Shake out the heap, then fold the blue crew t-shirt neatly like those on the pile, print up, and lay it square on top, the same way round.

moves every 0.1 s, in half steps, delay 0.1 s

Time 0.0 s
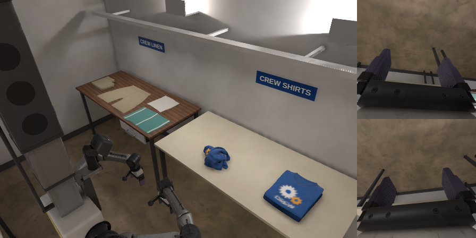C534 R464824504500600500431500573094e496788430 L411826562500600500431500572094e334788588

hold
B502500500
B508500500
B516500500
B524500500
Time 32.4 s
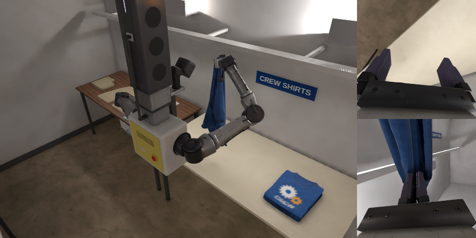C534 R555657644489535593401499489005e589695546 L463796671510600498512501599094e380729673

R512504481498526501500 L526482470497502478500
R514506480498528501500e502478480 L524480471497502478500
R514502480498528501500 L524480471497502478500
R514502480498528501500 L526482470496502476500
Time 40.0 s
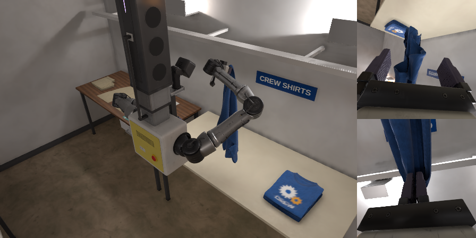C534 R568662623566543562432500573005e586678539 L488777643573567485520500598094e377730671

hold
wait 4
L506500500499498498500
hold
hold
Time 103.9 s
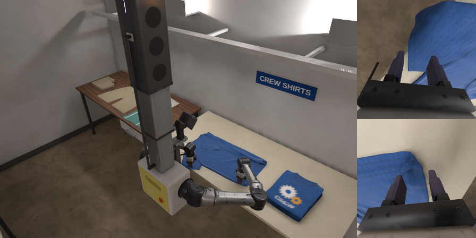C534 R595872592500600500435500424047e599822510 L503871640502600504527496596047e433829682

R498530501 L500530500
R500532500 L500530500498500501500
R500526500 L500524500
R500518500 L500516500
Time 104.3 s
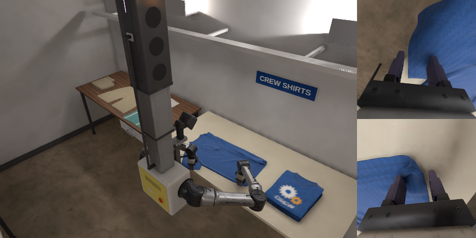C534 R595878592500600500435500424047e599825510 L504878640499600500527500596047e434833681

R500510500 L500508500
R499510498498498501492 L498508501500500500492
R500510500 L499506503
R501510504499500503484 L500506506498500501484
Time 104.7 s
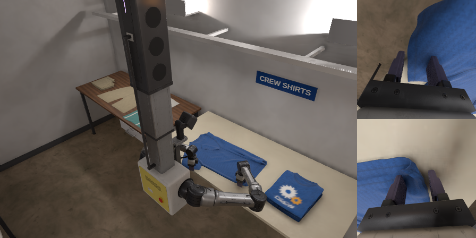C534 R595879592501600501435501424046e598826510 L505880640500600501527499596046e434833680

R504510505 L501506508498500501500
R503510503499500503476 L500506506498500501490
R503510503 L500506506
R501510502497500503490 L498506505498500501490
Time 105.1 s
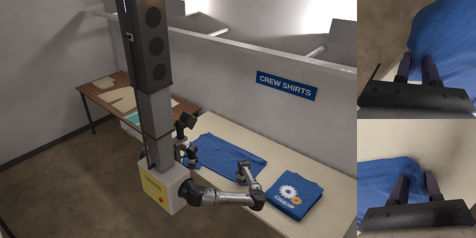C534 R597879594501600501435501424032e598826512 L505880642500600501527499596022e433833681

R500510500497500503490 L498506507
R503510501498500501490 L498506507498500501493
R503510503498500501493e501496508 L498506507500500500494
R503510503498500501494 L498508507
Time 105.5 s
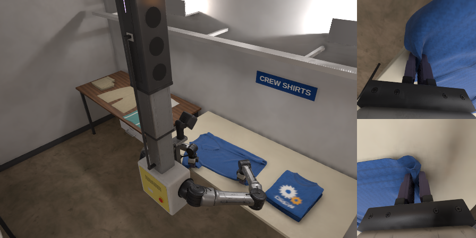C534 R598879595501600501435501424013e598826513 L506880644500600500527500596006e433833681

hold
hold
L498506501501498502490
hold
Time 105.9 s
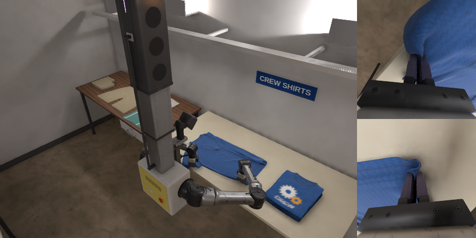C534 R598879596501600500436501424006e598825514 L506880645500600500527500596005e433833681

L497508499498500501500
hold
L496506499500500500500
hold
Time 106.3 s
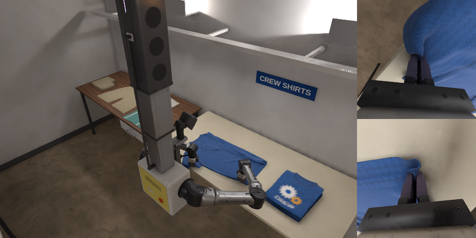C534 R598879596501600500436501424006e599825514 L506880645500600500527500596004e433833681

hold
R499506498501500502490 L499494504504502499500
R499500498502500499500 L504478507507504496500
R501494497504502499500 L508462512510506492500
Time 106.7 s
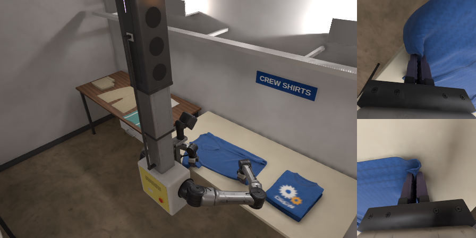C534 R598879596501600500436501424006e599825514 L506879645500600501527499596004e433832681

R502486499503502497500 L514452516514506491500
R505482502505500496500 L517448519516506490500
R506480504505500496500 L520448521516508490500
R505482502505500496500 L521450524516508490500
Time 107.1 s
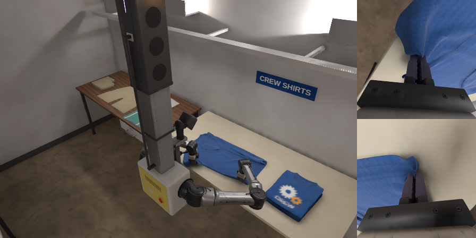C534 R599877596503600503435504424003e599824513 L509870648507599510531488594004e434828682

R505484502505500496500 L524454526516508490500
R505486502502500499500 L524458526510510492500
R506486504497500503500 L526462525505512496500
R507484508493500504500 L529462530501514502500
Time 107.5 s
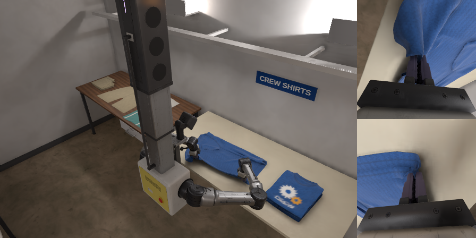C534 R600873596505600506435507424003e599823512 L513860653514597519536477590004e435823683

R508484510493500504500 L533462533499514503500e516470503
R508486510494500506500 L533464535497514503500
R510488511492500507500 L533466535497516503500
R510488511492500507500 L536470536498516505500
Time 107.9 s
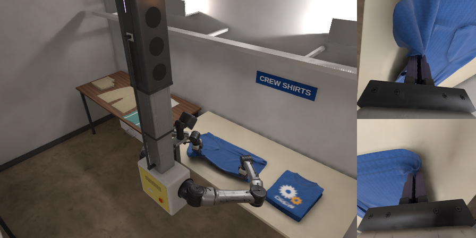C534 R601870598501600501435501424003e599821516 L520852660514597517545478587004e438817684

R513490513491500505500 L537474540498514505500
R513494513493500504500 L538482538497514503500
R510496511492500507500 L536488538499516503500
R510498511492500507500 L536498536498516505500
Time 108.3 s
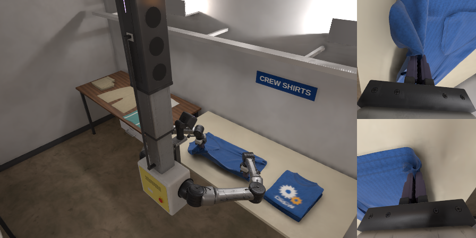C534 R604868601496600495435494424003e599820521 L527847668513598513555482582004e444814683

R512502511490500508500 L536504536498516505500
R512504511490500508500 L536510538498518505500
R510504511490502508500 L537516540498518505500
R511506513490502508500 L537522540498518507500
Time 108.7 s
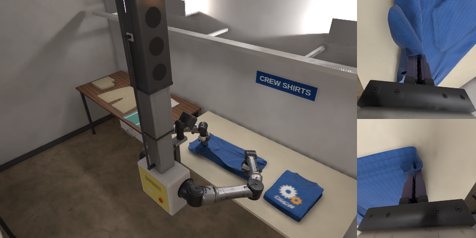C534 R606868603491599489436486425003e597820528 L534847675511599510564485576004e450813682

R511508513490500508500 L536524538498518507500
R510508511490500508500 L536526536498518505500
R510508509490502508500 L536530536498518505500
R510510509490502508500 L531532536498518505500
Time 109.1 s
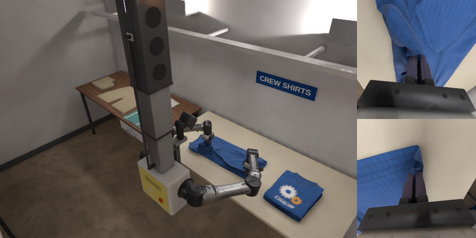C534 R608869605485597482436477426003e595820535 L542851683507600506574491567004e459814679

R510510509490502508500 L531532534498518505500
R508510510492500507500 L527534531499516503500
R507510508494500506500 L527536529503514501500
R506512506494502506500 L527540529503514501500
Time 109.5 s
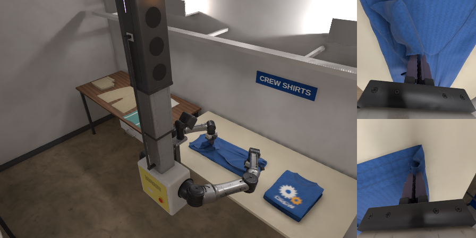C534 R610871608479595475437467429003e592821542 L549859692504600503583495556004e467816675

R506512506494502506500 L526544527502514499500
R506510506494502506500 L523544524502512499500
R504510507493502504500 L519542523502510499500
R501508504495500504500 L515534518500508500500
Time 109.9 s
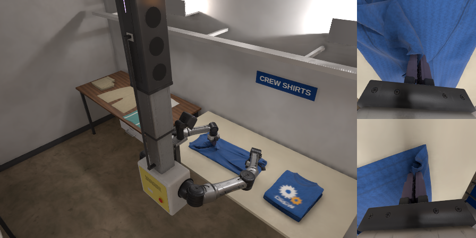C534 R612874609474592471438461432003e589822549 L555867697504600504588495547004e475819670

R503506501497500503500 L510526511500508500500
R503504501 L506514504
L503506501
L501500502
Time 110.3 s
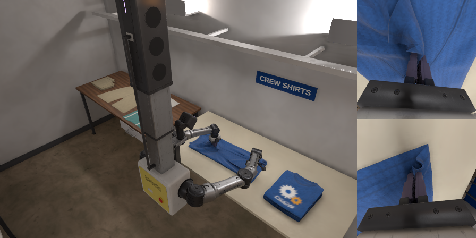C534 R612875610472591469439458433003e587822552 L557873700504600503590495543004e480821667

hold
hold
hold
R503500501 L503502501502500499500
R503502503 L504504505503500497500
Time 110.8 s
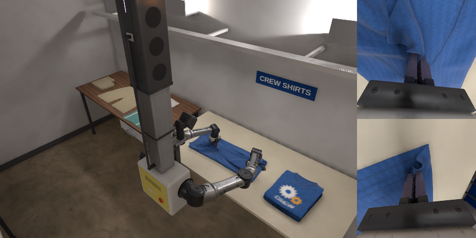C534 R612875610472591469439458433003e587822552 L557873700504600504590495543004e480821667

R504502505 L506506506503500497500
R504502507 L506506506503500497500
R506502506 L506506506503500497500
R506502504 L504504507503500497500
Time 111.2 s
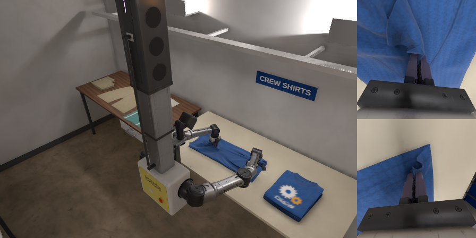C534 R613876611472591469439458433003e586822555 L558874701506600506590492543004e481821666

R503502503 L503502503
hold
hold
hold
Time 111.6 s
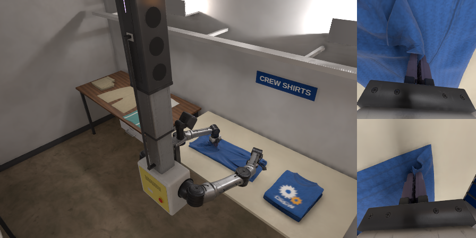C534 R614876611472591469439458433003e585822556 L559875702507600507590491543004e481822666

hold
hold
R500498500500500500521 L500500500500500500526
R500496500
R500496500
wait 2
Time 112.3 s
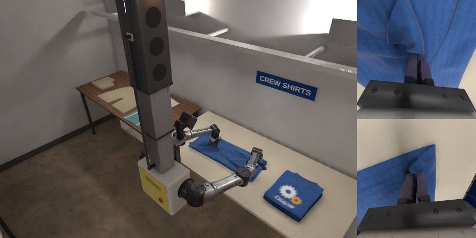C534 R614875611472591469439458433012e585822556 L559875702507600507590491543004e481822666

hold
hold
hold
hold
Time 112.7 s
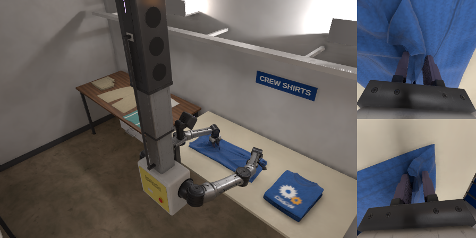C534 R614875611472591469439458433024e585822556 L559875702507600507590491543030e481822666

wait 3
R506498506503500497500 L513500513506500494503
R512496511506500494504 L525498523513500487505
R517492513509500490500 L534496531517500481500
R519488512513502489509 L534492533521500480508e506494498
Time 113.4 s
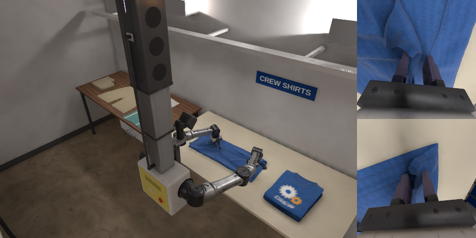C534 R615875613475592472438462432024e585821557 L562875705513598513589483542030e482822665

R520482508516506484500 L529488524519500481500e498492505
R518474502519512481514 L524478515516500484509
R520464495518518479500e536478439 L519468506512500485500
R521458493518520479503e532476438 L518458498511502488500
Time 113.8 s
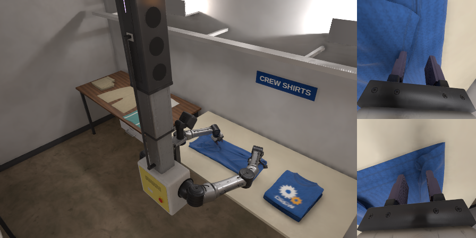C534 R619870614485598484430478432038e589819550 L568871709525594525586467539039e482820665

R520458489515524482500e527480449 L516454492510504492500
R516464486511526488500e519486456 L514456487508508497504
R516470480506528492500e515486463 L511460482505510502500
R514472478504528494503e513482464 L511460475503512503500
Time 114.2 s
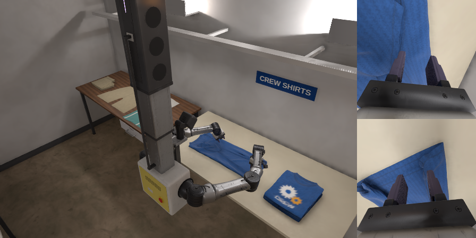C534 R623862611495600495417493444041e595815539 L571862707530591529586461533043e480817667

R511474475502530495500e512488466 L510460467503512503500
R509476471502530495500e511494464 L506460462504512505500
R507480470503528497500e511492458 L505462458504512505500
R505484471503524497500e510492461 L504464456503512503503
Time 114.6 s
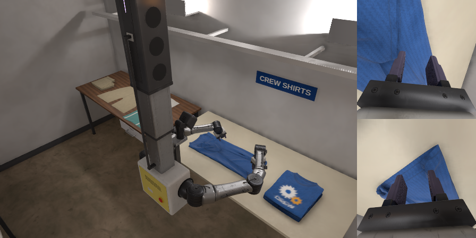C534 R625857606498600498407498464044e597812531 L573853700530591529589462524043e479812668

R504488475501520497500 L503472461503510503500
R504492482501514497503 L503474472503508501500
R501500491502508499500 L499490485501504502500
L499496496
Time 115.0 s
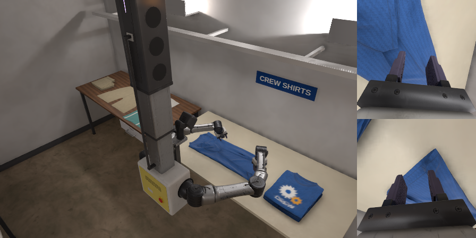C534 R626855601500600500403500476044e599811525 L574848693531591529591463517046e479809669

R498500501500500500500
hold
hold
hold
R498498501502508499500 L508500493503506501500
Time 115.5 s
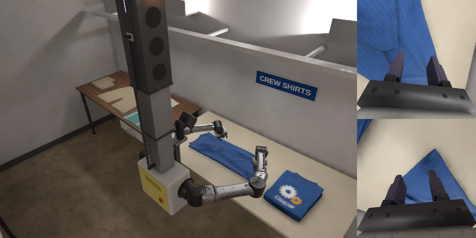C534 R626855601500600500403500476047e599811524 L574848693530591529592464517046e479809669

R496498499506516498500 L516500486506512504500
R494498500509524497500 L523500480508518506500
R491498499514528497503 L528502476509524508503
R489496499516532497500 L531502474511526507500
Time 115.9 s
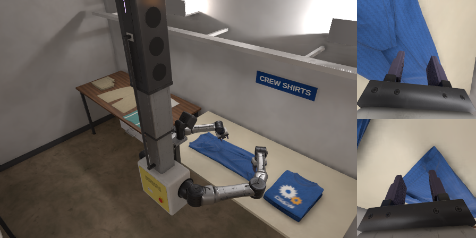C534 R625854601502600504401502487047e600812522 L576848691530590530593466509046e481809668

R489496499516532497500 L533502472511526507504
R489498499514534497500 L533502472511528509500
R489498499514534497500 L533500472511528509500
R490496501516534497500 L533500472511528507500
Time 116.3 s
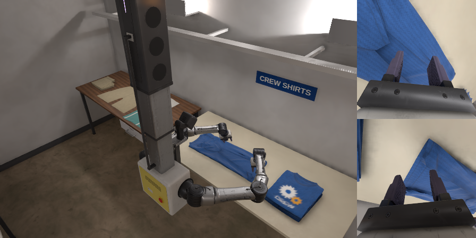C534 R623853601505599513400505507050e600813516 L582848686531590531595470491050e487808663

R491496499515534495503 L533502472511526507503
R489498499513532495500 L533502472511526509500
R489496499516532497500e501500478 L535500471511528509500
R491496499516534497500e501498478 L533500474511528509500
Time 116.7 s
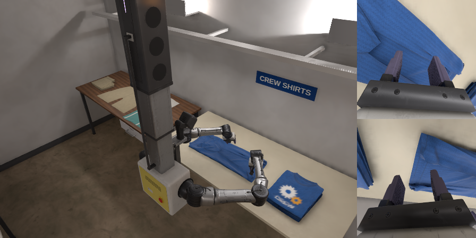C534 R621853601514597522407505535053e600815511 L590849679532589532592479467053e494808657

R491496499516534497500 L533502474511526507500
R489496499514532497500 L531502473511526507500
R491496499511528496503 L528500476509524508503
R493498498509524497500 L523500481508520506500
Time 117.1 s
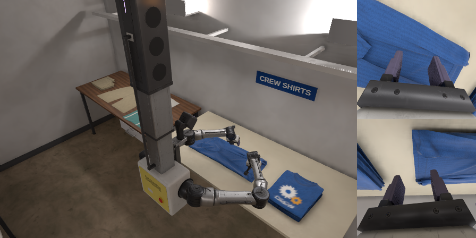C534 R619852601522593528418502557053e600815507 L597849673533589532585487448053e500808649

R496498499508518497500 L518500485505514502500
L508500493503506501500
hold
L500500500
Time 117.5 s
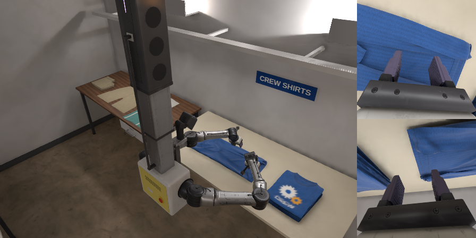C534 R618851601528591530426501567056e600816506 L601849670534588532579492439056e504807644

hold
hold
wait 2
L499500503
R499500503 L497500503 B500500499
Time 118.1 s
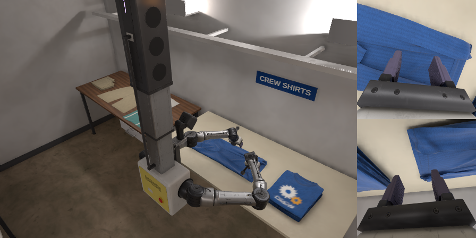C534 R618851601528591530426501567056e600816506 L601849670534588532579492439056e504807644

R498500507 L496500506 B500500497
R497500510500498500500 L494500508 B500500496
R496500512 L491500511500498500500 B500500495
R494500515500498500500 L487500513500496500500 B500500494
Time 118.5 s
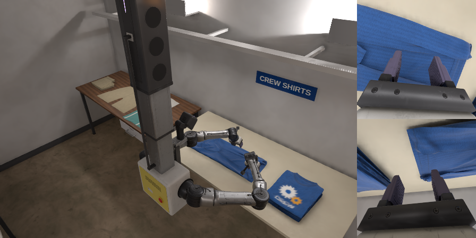C534 R618851601528591530426501567056e600816506 L601849670534588532579492439056e504808645

R493500517500496500500 L484500516 B500500492
R492500520 L483500519500496500500e486490522 B500500491
R491500522500496500500e500498519 L482500521500496500500e482492521 B500500489
R490500527500496500500 L478498522500496500500 B500500488
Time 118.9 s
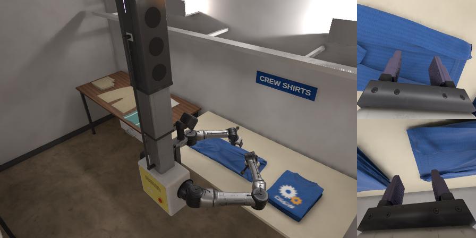C534 R618852601528591530426501567056e599816506 L600849670534588532579492439056e503807648

R491498529500494500500 L477500525500494500500 B500500487
R488502532501494502500 L476504527500494500500 B500500486
R486500532500494500500 L472500531500494500500 B500500485
R485500535500494500500 L469500532500494500500 B500500484
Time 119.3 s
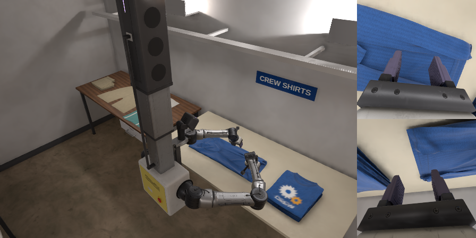C534 R618851601527592530426500567056e598816506 L601849670534588532579492439056e503807652

R485500537500492500500 L469500534500492500500 B500500483
R485500541500492500500 L467500534500492500500 B500500482
R485500541500492500500 L466500535500492500500 B500500481
R483500544500492500500 L462500538500492500500 B500500480
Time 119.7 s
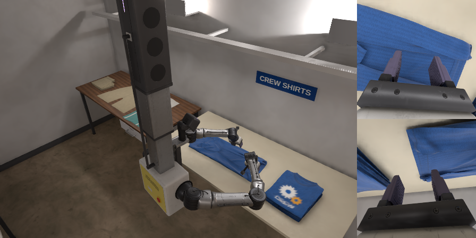C534 R617851601527592530426500567056e596817507 L600849670534588533579492439056e503807656

R482500546502492499500 L462500543500492500500 B500500479
R481500549502492499500 L462500543500492500500 B500500478
R481500549500492500500 L460500543500492500500 B500500477
R479500550500490500500e496492544 L458500544500492500500e464492538 B500500477
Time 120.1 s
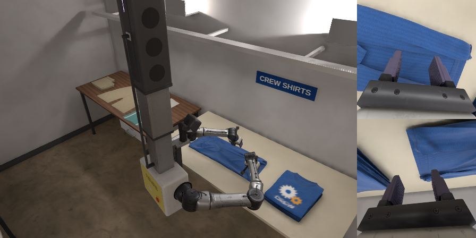C534 R618852601527591530426500567056e593817507 L601849670534588533579492439056e503807661

R480500551500490500500 L457500547500490500500e462492536 B500500477
R480498553500490500500 L457500547500490500500e464492536 B500500476
R478500554500490500500 L455502547499490503500 B500500475
R478500552500490500500 L455500547498490501500 B500500475
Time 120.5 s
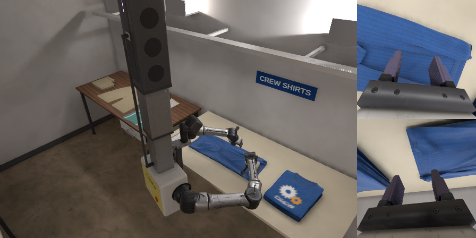C534 R618851601527591530426500567056e590816507 L600849670534588533579492439056e504806666

R478498554500490500500 L453498548500490500500 B500500475
R479500556500490500500 L454500550500490500500 B500500474
R477500557500490500500 L454500550500490500500 B500500474
R477500557500490500500 L454500550500490500500 B500500474
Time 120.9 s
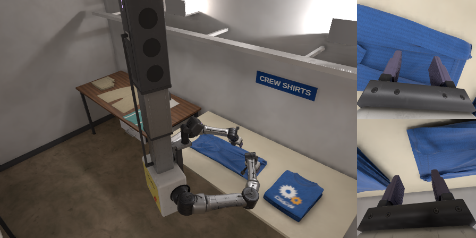C534 R618851601527592530426500567056e586817508 L601849670534588532579492439056e505806671

R477500557500490500500 L454500550500490500500 B500500475
R479500556500490500500e490490546 L454500550500490500500 B500500474
R479500556502490499500 L454500550500490500500 B500500474
R478500554500490500500 L454500550500490500500 B500500474
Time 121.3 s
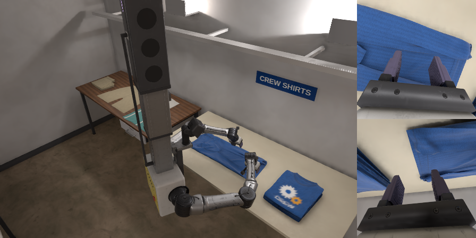C534 R618851601527591530426500567056e581816509 L601849670534588532579492439056e505806675

R476500555500490500500 L454500550500490500500 B500500475
R477498557500490500500 L453500548500490500500 B500500475
R478500554500490500500 L455500547500490500500 B500500476
R480500551500490500500 L459500546501490502500e460492526 B500500476
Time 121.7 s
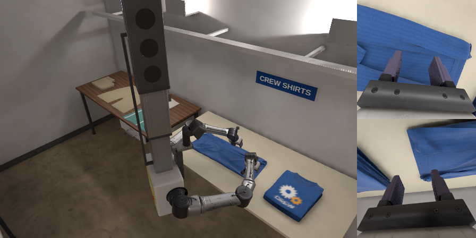C534 R618851601527592530426500567056e577815511 L601849670534588532579492439056e506806678

R482500551500492500500 L458500544501490502500 B500500477
R482500551500492500500 L460500543500490500500 B500500477
R481500549499490498500 L460502543500490500500 B500500477
R482500546499492498500 L461500541500492500500 B500500478
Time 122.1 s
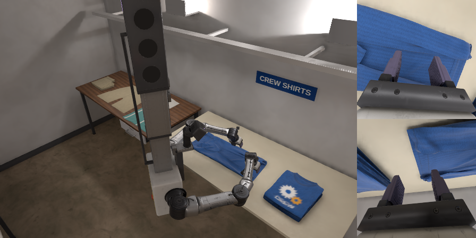C534 R618851601527592530426500568056e572815513 L601849670534588533579492439056e507805680

R483500544500492500500 L463500540500492500500 B500500479
R483500542500492500500 L465500540500492500500 B500500481
R483500542500492500500 L466500537500492500500 B500500481
R484500539500494500500 L467500534500494500500 B500500482
